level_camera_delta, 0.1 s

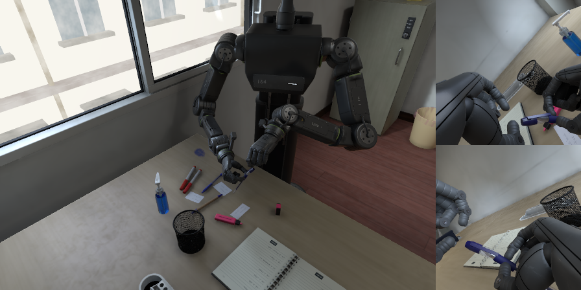R 71 670 718, 79 24 -57, -56 -11 -82, 0, tips 15 28 90, 16 45 92, 5 37 55, -8 35 48, -18 34 44. L 98 610 707, -19 92 -34, 66 38 65, 8, tips 15 -25 91, 15 -54 92, 6 -37 62, -8 -34 54, -18 -33 48. Camera 774, -2 59 81, 100 4 0

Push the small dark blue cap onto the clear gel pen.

R511505501489503472501t500504498i501495497m500500499r499501499l500500500 L495499509515512496501t500501500i500500500m500500500r500500501l500500500
